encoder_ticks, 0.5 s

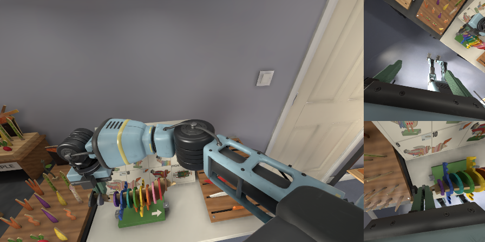R joints 101 -4 -93 58 -94 85 -98, 533 60 131, 1 0 -100, -33 -94 0, 5. L joints 7 132 38 111 137 -94 41, 344 304 460, 0 0 -100, 0 -100 0, 110. Torso joints 477. Base. Head -28 32. Camera 143 -43 600, 74 -40 -53, -48 -88 0
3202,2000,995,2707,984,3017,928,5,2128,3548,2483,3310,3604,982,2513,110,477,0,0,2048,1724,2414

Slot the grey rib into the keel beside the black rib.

3202,2000,995,2707,983,3017,928,20,2127,3548,2483,3309,3604,982,2513,110,477,0,0,2048,1725,2414
